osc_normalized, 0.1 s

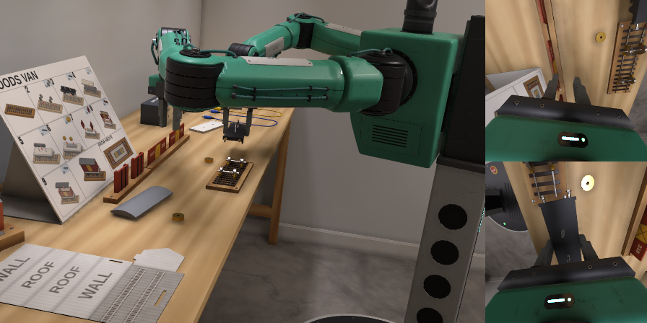R 487 81 75, 0 -1 -100, 93 36 0, 52. L 582 275 112, 1 -1 -100, -100 0 -1, 31. Base. Camera -179 1354 463, 42 -85 -32, -88 -47 8

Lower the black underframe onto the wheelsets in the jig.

[-0.069, 0.138, 0.016, 0.005, -0.001, -0.020, 0.16, 0.000, 0.000, 0.000, 0.000, 0.000, 0.000, 0.44, 0.000, 0.000, 0.000]
